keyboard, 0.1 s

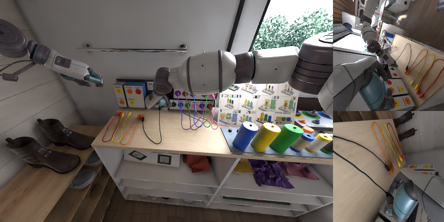R -40 386 576, 35 75 56, -93 35 12, 0, tips 24 44 133, 27 73 135, 9 55 79. L -336 202 492, 5 77 64, -100 0 8, 14, tips 25 -34 134, 26 -82 135, 9 -55 93. Base. Head 0 35. Camera 454, 0 58 81, 100 0 0

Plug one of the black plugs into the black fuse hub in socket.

R> d10 f2 w2 k2 e1 l3 index 0 -1 0 L> x1
